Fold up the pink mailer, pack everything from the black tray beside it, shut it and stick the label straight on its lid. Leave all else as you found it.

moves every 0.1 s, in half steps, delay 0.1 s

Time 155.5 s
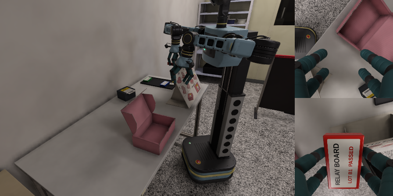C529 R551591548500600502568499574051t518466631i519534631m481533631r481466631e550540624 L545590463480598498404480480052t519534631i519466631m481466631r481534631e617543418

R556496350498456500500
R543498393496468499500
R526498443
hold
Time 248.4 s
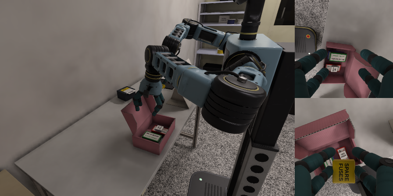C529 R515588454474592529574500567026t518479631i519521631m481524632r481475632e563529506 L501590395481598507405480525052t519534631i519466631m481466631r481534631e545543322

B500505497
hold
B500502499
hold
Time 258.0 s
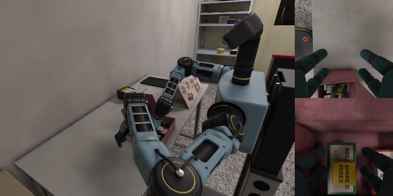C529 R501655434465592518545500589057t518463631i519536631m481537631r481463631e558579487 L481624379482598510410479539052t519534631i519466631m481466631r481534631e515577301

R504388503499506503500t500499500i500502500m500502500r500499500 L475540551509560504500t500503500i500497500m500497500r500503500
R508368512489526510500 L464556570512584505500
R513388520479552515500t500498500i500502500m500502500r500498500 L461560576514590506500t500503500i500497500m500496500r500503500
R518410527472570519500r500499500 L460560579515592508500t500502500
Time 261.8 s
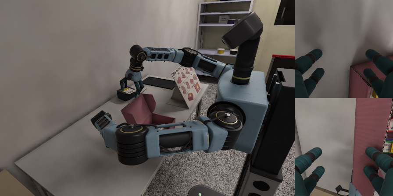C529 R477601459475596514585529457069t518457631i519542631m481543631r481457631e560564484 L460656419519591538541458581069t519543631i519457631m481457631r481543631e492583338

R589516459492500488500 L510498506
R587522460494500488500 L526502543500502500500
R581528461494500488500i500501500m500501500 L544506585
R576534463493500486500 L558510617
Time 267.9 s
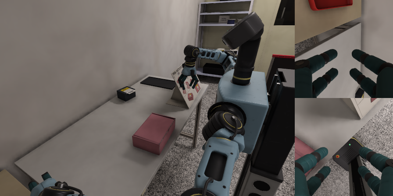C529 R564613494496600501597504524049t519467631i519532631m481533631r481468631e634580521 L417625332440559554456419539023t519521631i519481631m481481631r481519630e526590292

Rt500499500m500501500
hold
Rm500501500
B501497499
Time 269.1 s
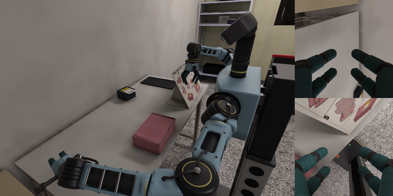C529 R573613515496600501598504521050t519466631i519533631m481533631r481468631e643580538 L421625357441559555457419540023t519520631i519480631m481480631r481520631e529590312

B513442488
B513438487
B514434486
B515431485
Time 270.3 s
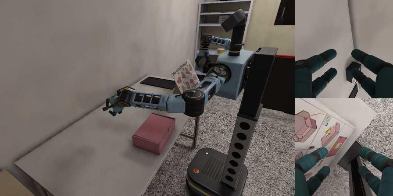C529 R619613600496600501600504509050t519466631i519533631m481533631r481468631e690580613 L449625462448559562462419545023t519520631i519480631m481480631r481520631e550590402

B514434486
B514437487
B513441487
B512445489
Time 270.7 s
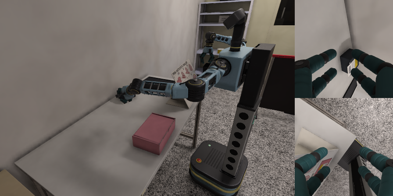C529 R634613623496600501600504505050t519466631i519533631m481533631r481468631e708580636 L459625491450559564464419546023t519520631i519480631m481480631r481520631e559590431

B510450490
B509456491
B508463492
B507469493
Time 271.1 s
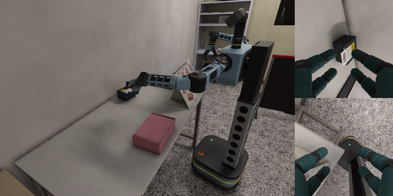C529 R648613643496600501600504502050t519466631i519533631m481533631r481468631e722580653 L469625516452559565465419547023t519520631i519480631m481480631r481520631e567590453

B506475495
B504482496
B502489498
hold
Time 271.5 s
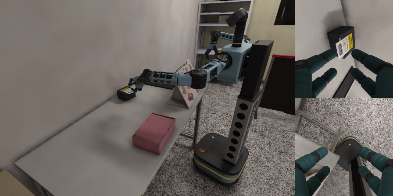C529 R655614653496600501600504500050t519466631i519533631m481533631r481468631e729580662 L474625530453559566466419548023t519520631i519480631m481480631r481520631e571590464

hold
hold
hold
hold
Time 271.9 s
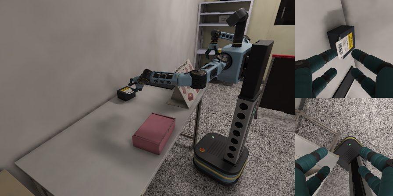C529 R655613653496600502600504500050t519466631i519533631m481533631r481468631e730580663 L474625529453559566466419548023t519520631i519480631m481480631r481520631e571590465

hold
hold
hold
L504506505501500502500
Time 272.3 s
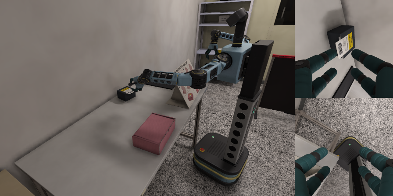C529 R655613653496600502600504500050t519466631i519533631m481533631r481468631e730580663 L474625530453559566466419548023t519520631i519480631m481480631r481520631e571590465

L514540538513500509500
L526576573527502519500
L525586578531500521500
L515570561526498517500
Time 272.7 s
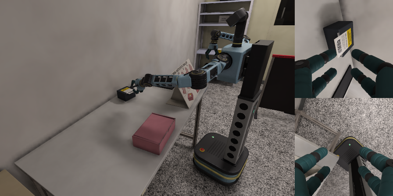C529 R655613653496600502600504500050t519466631i519533631m481533631r481468631e730580663 L476632538451549572472413541023t519520631i519480631m481480631r481520631e571590465

L504552541520496514500
L500542534516498513500
L499540533515498511500
L483546538515498511500
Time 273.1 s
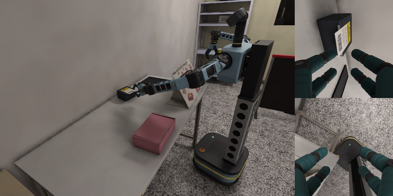C529 R655613653496600502600504500050t519466631i519533631m481533631r481468631e730580663 L477642546447536577479407529023t519520631i519480631m481480631r481520631e568591469

Re497500503 L458556555517496514500e426494604
L443554565515496514500e429518620
L443540565511496509500e450538601
L460520548t500494500i500505500m500504500r500495500
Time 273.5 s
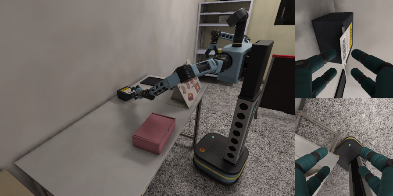C529 R655613653496600502600504500050t519466631i519533631m481533631r481468631e730580663 L472649553445527579484404522023t519520631i519480631m481480631r481520631e557588483

L478504524
Lt500494500m500505500r500495500
Lt500494500i500505500m500505500r500495500
L501496502t500494500i500505500m500504500r500495500
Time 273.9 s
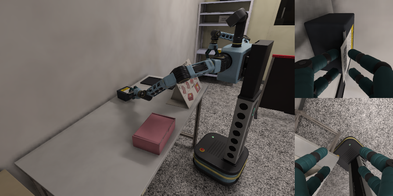C529 R655613653496600502600504501050t519466631i519533631m481533631r481468631e730580663 L466652559443524579486403519012t519513631i519485631m481484631r481515631e554592492

Lt500494500i500505500m500504500r500495500
Lt500494500i500505500m500505500r500495500
Li500505500r500495500
Lt500500499i500505500m500505500r500495500
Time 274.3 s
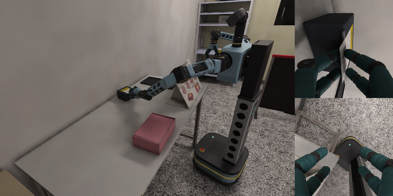C529 R655613653496600502600504500050t519466631i519533631m481533631r481468631e730580663 L466652559443524579486403519000t519507632i519490631m481489631r481510631e554592492

Li500505500m500505500r500495500
Lm500505500
Lt500494498i500506497m500505498r500494497
Lt500485494i500517491m500516491r500481490
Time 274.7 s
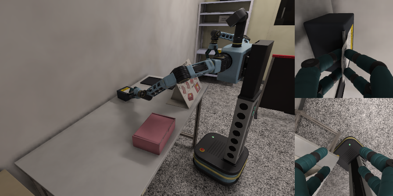C529 R655613653496600502600504500050t519466631i519533631m481533631r481468631e730580663 L466652559443524579486403519000t519508631i519493632m481493632r481507632e554592492

Lt500479488i500527481m500526482r500471480
L503496497t500479487i500530479m500529480r500469478
L511486491t500480488
L521472482r500471479e517492456
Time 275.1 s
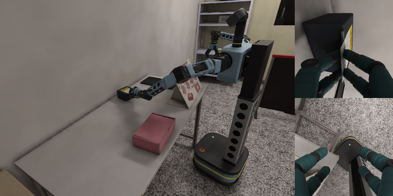C529 R655613653496600502600504500050t519466631i519533631m481533631r481468631e730580663 L466651559443524579486403519000t519504630i519494631m481494630r481505630e554592492

L533464471i500530479e526492438
L541460465e535492430
L542464463
L542468463
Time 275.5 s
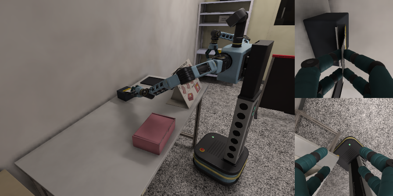C529 R655613653496600502600504500050t519466631i519533631m481533631r481468631e730580663 L471646555443524578486403520000t519504630i519494631m481494630r481504630e558591483

L544468462
L543464461500502500500
L533450456493502495500e547492444
L518434450485502489500
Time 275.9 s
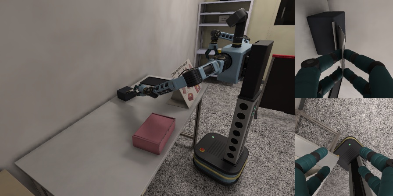C529 R655613653496600502600504500050t519466631i519533631m481533631r481468631e730581663 L477642549443525578486403520000t519504630i519494631m481494630r481504630e565590472

L503420445480500486500
L495406436474500483500
L493386424468500478500
Re499500498 L493392424466498476500e518432490
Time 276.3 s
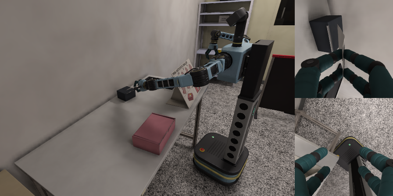C529 R655613653496600502600504500050t519466631i519533631m481533631r481468631e730580663 L479628540447538576478407531000t519504630i519494631m481494630r481505630e573587464

L494428444
L499466474487498491500
hold
hold
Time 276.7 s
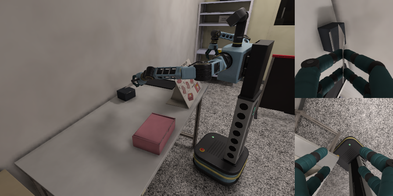C529 R655613653496600502600504500050t519466631i519533631m481533631r481468631e730580663 L478617531450552569469415542000t519504630i519494631m481494630r481505630e575578462

Lt500481489m500528480
hold
B499503501
B497508503
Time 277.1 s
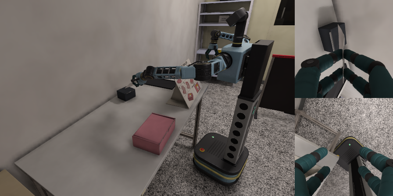C529 R655613653496600502600504501050t519466631i519533631m481533631r481468631e730580663 L478617531450553569469415543000t519505630i519494631m481494630r481505630e575578462

B495515505
B493522508
B491528510
B489534512
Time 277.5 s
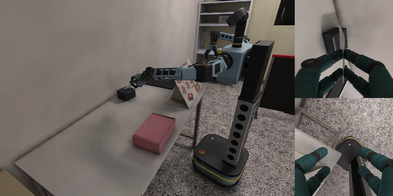C529 R651614647496600501600504502050t519466631i519533631m481533631r481468631e726580658 L476617521449553568468415542000t519505630i519494631m481494630r481505630e574578456

B487540514
B484546516
B483550518
Lt500482490i500530478 B481555520
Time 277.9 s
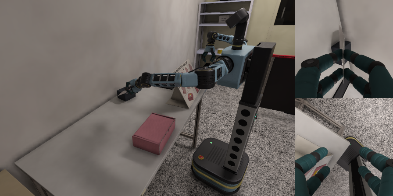C529 R639614629496600501600504506050t519466631i519533631m481533631r481468631e715580645 L469617497446553566467415541000t519505630i519494631m481494630r481505630e571578437

B480559521
B479562522
B478564523
B477567524
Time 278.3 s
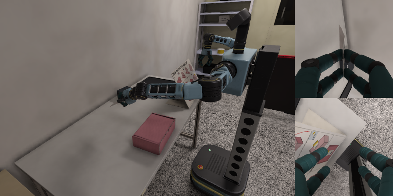C529 R623613603496600501599504513050t519466631i519533631m481533631r481468631e698580624 L462617460442553562464415538000t519505630i519495630m481494630r481505630e567578408

B476569524
B476569525
B475569525
B476569525
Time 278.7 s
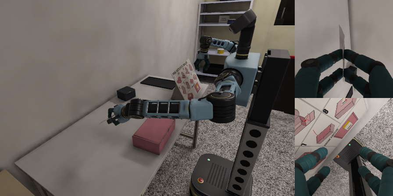C529 R607613571496600501598504520050t519466631i519533631m481533631r481468631e681580598 L457617417438553558461415536000t519505630i519495630m481494630r481505630e565578373

B476569524
B477567524
B478564523
B479561522
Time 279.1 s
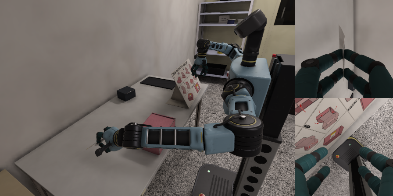C529 R595613543496600501597504526050t519466631i519533631m481533631r481468631e666580571 L455617380434553554459415533000t519505630i519495630m481494630r481505630e566578338

B480558521
B482554519
B483549517
B485544516
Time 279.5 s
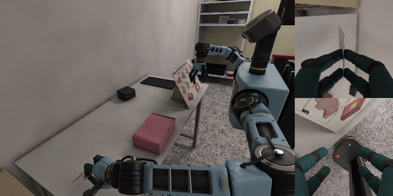C529 R584613512496600501595504532050t519466631i519533631m481533631r481468631e654580547 L455617340431553550457415530000t519505630i519495630m481494630r481505630e569578309

B487539514
B489533512
B491527509
B493521507
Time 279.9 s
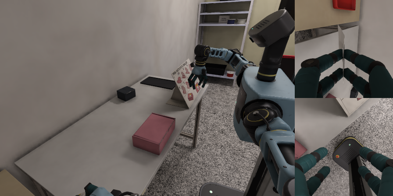C529 R580613495496600500593504535050t519466631i519533631m481533631r481468631e647580531 L456617319429553547456415529000t519505630i519495630m481494630r481505630e571578289

B496514505
B498507503
hold
hold
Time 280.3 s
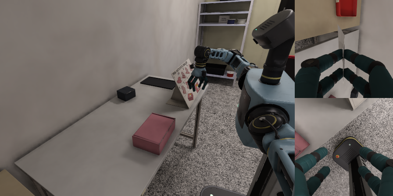C529 R577613487496600500593504537050t519466631i519533631m481533631r481468631e644580524 L457617309428553546456415528000t519505630i519495630m481494630r481505630e572578281

hold
hold
R494502496500498500500t500501500i500499500m500499500r500501500 L505498507
R456518490500484500500t500502500i500496500m500496500r500504500 L514494550499500498500
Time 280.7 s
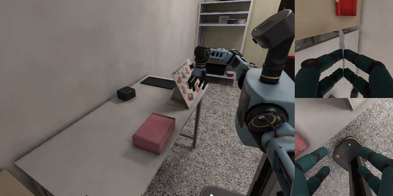C529 R578613488496600500593504537050t519466631i519533631m481533631r481468631e644580524 L457617310428553546456415528000t519505630i519495630m481494630r481505630e572578281

R410538481499468498500t500506499i500491499m500491499r500509499 L526490603498502494500
R376554474501456497500t500505500i500496500m500495500r500504500 L533488643497504492500
R360560471501452497500t500503500i500496500m500496500r500504500 L538490656499504492500
R357560468502452499500t500503501m500498501 L541490659499504492500
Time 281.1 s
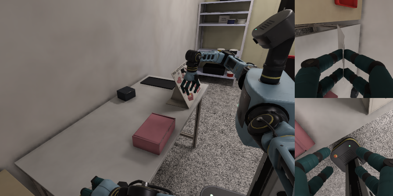C529 R563619485498600500585502553039t519472631i519527631m481527631r481473631e631579524 L461616326430555546453417530000t519505630i519495630m481494630r481505630e573575281

R359558467501452502500t500502500i500496500m500496500r500504500e370508461 L547490657499504492500e469508509
R361558466501452502500t500506499i500491498m500491498r500509498 L551492656499506492500
R359560467501450502500t500505500i500496500m500495500r500504500 L552494653502504493500
R359560467501450502500i500497500r500503500 L553496651502504493500
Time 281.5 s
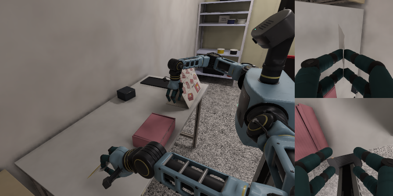C529 R542628480500600499570500572032t519474631i519523631m481523631r481477631e608581518 L467615349434559546450419531000t519505630i519495630m481494630r481505630e568575283

R366558469501454502500t500501501i500502501m500502501r500498501 L554496648502502493500
R405540478501466504500t500503499i500495499m500496499r500505499 L558494645500502494500
R452522489t500501500i500501500m500500501r500499500 L564494645500504494500
Rt500503499i500496499m500495499r500504499 L568496646500504494500
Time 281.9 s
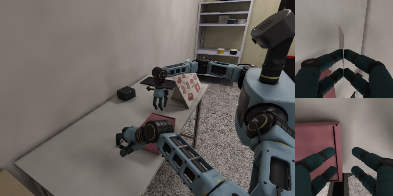C529 R518638474502600500547499588024t519479631i519519630m481520630r481481630e589584506 L477615377438562548447422532000t519505630i519495630m481494630r481505630e557590288

Rt500499501i500502501m500501501r500498501 L573502646499504492500
Rt500502500i500496500m500496499r500504500 L573508646497504492500
Rt500500501i500501501m500502501r500499501 L570514645497504492500t500483491r500470479
L570518645499504492500
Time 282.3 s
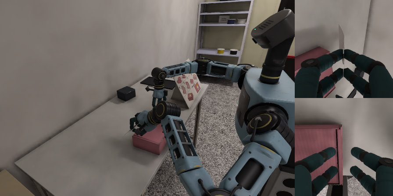C529 R517638474500600500546500589022t519480631i519518631m481518631r481482631e588584505 L488616402442565548444425534000t519505630i519495630m481494630r481505630e542607304

Rm500502500 L572522644499504492500
Rm500501500 L574524644499504492500e459524637
L575526641499504492500e472518637
L575530641499504492500
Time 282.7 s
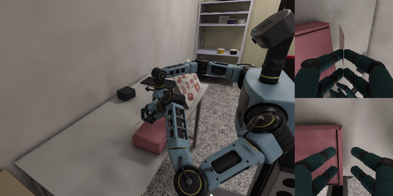C529 R517639475500600500546500589023t519480632i519519631m481520631r481481631e588584505 L500620426446569549441428536000t519505630i519495630m481494630r481505630e533614328

L573530633499504492500
L552522594
hold
L509502514
